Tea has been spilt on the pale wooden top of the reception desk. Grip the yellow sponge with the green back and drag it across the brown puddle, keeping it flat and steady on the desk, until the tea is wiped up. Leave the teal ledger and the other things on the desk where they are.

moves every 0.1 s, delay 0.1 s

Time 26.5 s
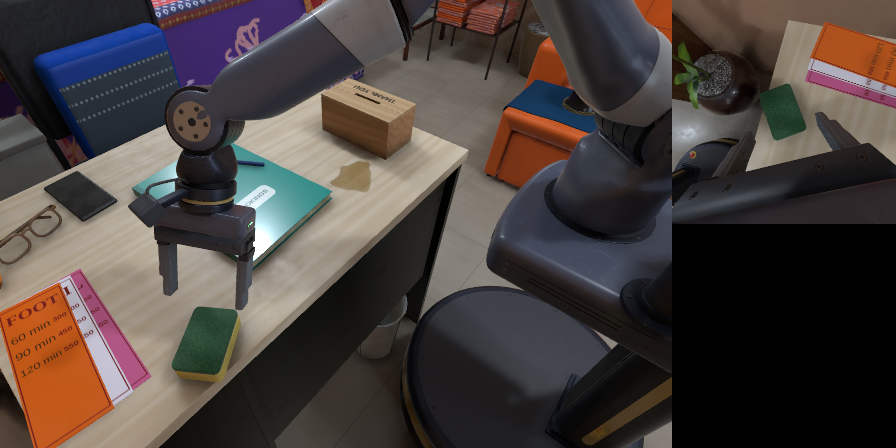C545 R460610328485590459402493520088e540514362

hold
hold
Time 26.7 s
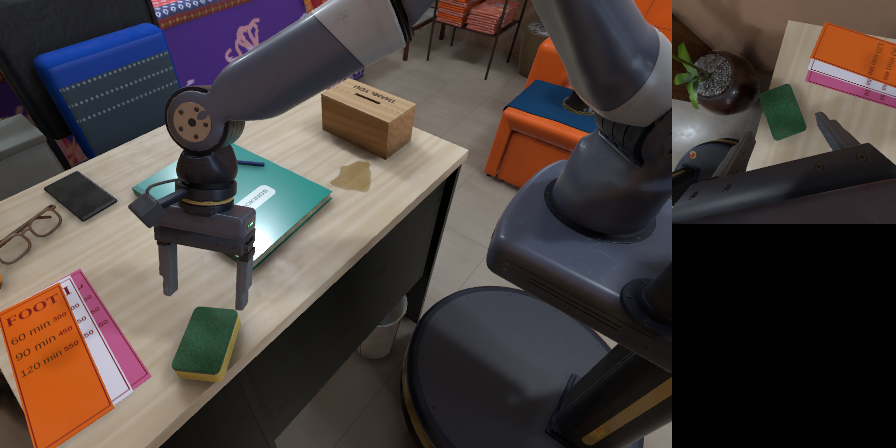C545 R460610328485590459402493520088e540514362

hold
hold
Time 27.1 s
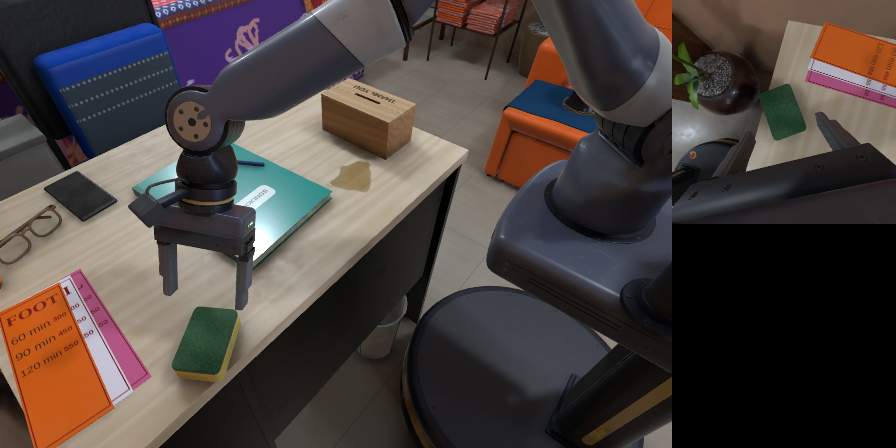C545 R460610328485590459402493520088e540514362

hold
R501500500
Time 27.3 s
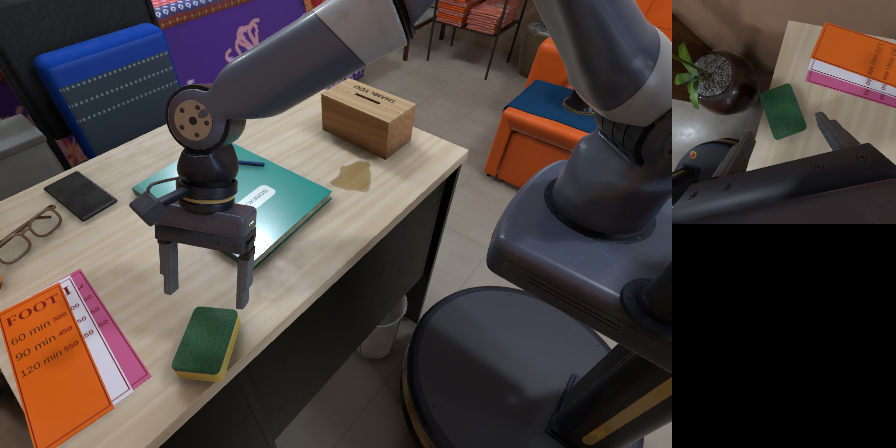C545 R460610328485590458402493520088e540514362

R500507497
R498515493
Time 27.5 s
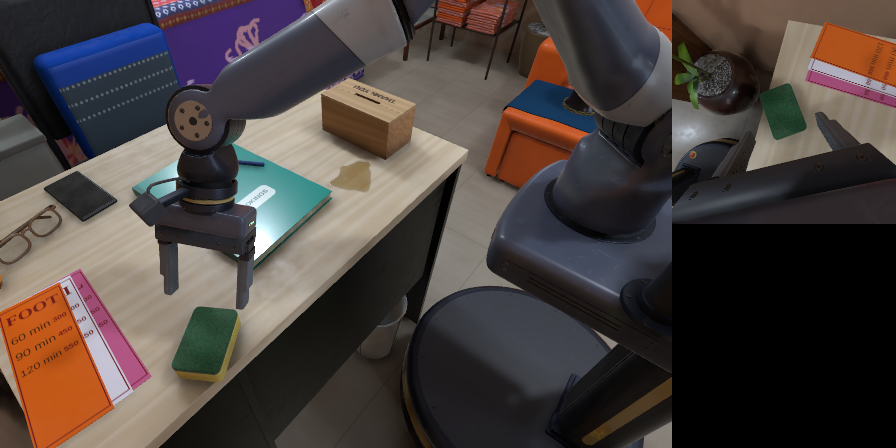C545 R460611328485590458402493520088e540514362

R497522490
R498526488
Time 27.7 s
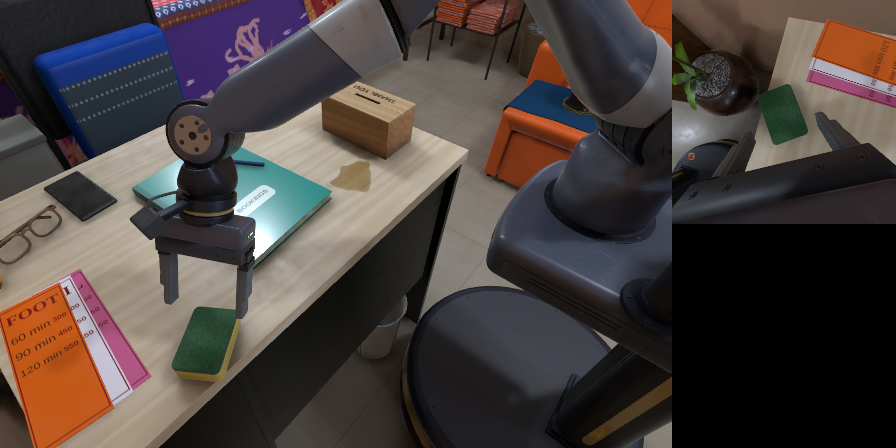C545 R459616326486590458402494520088e537518360

R499524489
R500518491
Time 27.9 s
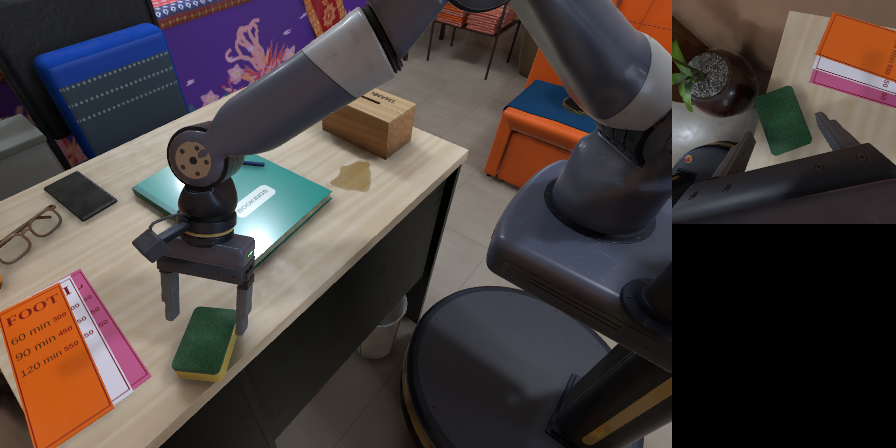C545 R459621324486590458402494520088e536520359

R500513494
R500510495
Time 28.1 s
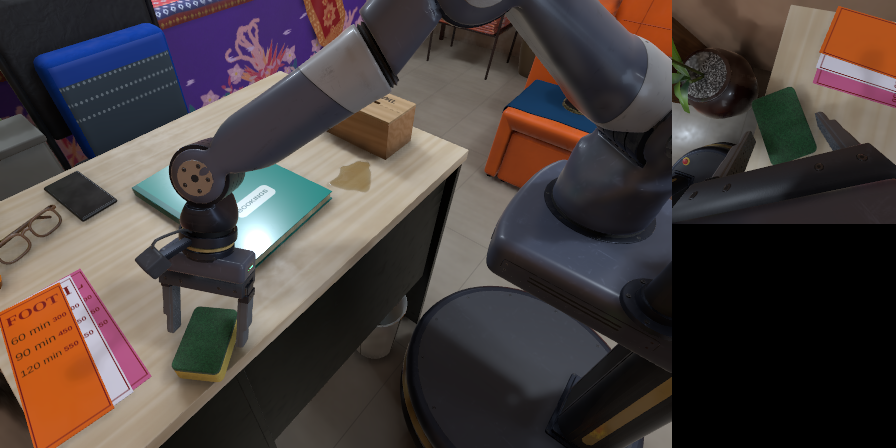C545 R458625322485590459402493520088e534523358

R501506497
hold
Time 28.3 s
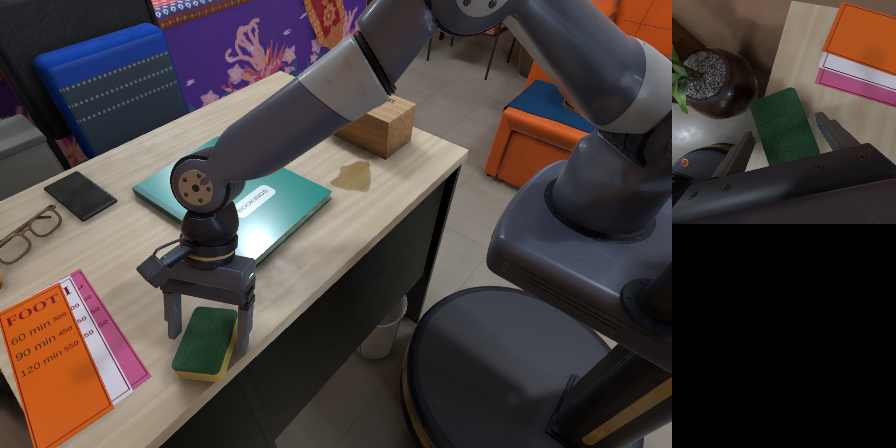C545 R458627321486590458402494520088e533525357

hold
R501498500500500501460
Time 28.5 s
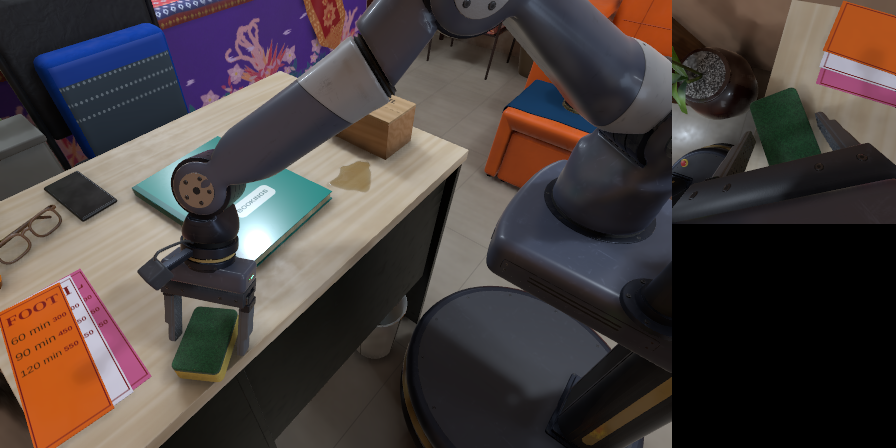C545 R458627321485590458402493520088e533524357

hold
hold
